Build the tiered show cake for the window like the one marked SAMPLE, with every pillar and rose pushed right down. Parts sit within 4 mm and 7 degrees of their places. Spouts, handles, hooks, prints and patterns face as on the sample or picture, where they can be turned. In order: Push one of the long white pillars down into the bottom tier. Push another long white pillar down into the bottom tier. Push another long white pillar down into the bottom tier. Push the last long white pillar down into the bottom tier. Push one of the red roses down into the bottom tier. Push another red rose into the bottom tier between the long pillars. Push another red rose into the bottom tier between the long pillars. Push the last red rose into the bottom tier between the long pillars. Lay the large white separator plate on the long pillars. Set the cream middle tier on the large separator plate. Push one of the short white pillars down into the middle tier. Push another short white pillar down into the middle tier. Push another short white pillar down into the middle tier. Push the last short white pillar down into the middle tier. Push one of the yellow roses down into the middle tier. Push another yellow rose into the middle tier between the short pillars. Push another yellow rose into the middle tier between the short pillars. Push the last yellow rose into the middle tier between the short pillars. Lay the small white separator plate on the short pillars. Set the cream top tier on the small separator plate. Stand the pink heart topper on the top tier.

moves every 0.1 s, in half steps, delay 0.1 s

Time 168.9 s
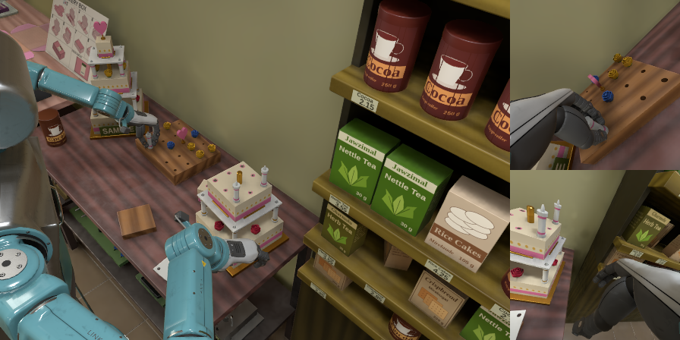C543 R497701394491596525595501530078t515500624i521593625m504593625e478648301 L421733535500600500426500432008t515467625i525444626m507443626e334658520

Lt501486496i498504498m499508497
hold
Lt501487496i499505498
L500498500i499506498
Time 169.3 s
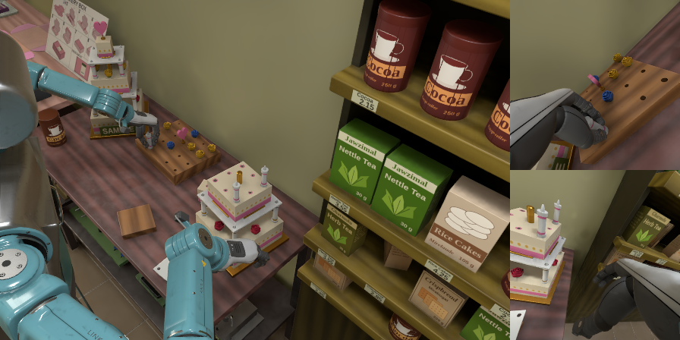C543 R497701394491596525595501530078t515500624i521593625m504593625e478648301 L421733535500600500426500432005t516465624i524444625m506445626e334658520

L500484500
L500464500t500487496m500507497
L501442498
L507430495
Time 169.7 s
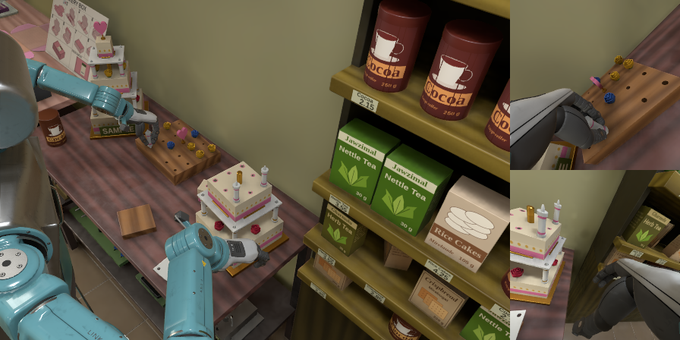C543 R497701394491596525595501530078t515500624i521593625m504593625e478648301 L421728535500600500426500432005t516465624i524445625m506445626e333653521

L526430480500508500500
L547436461500514500500i498507497
L564446445500518500500
L572452438500522500500t500486495m499508496e556572504
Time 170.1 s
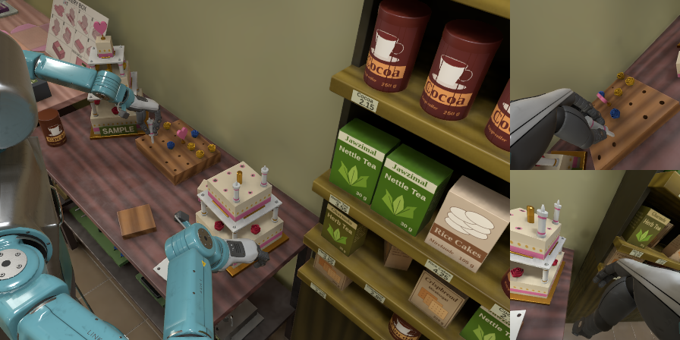C543 R497701394491596525595501530078t515500624i521593625m504593625e478648301 L427714529500600500422500437004t516465624i524445625m507445626e337657521

L575456435500524500500e575568502
L575456435500524500500
L575458435500524500500
L577458436500522500500
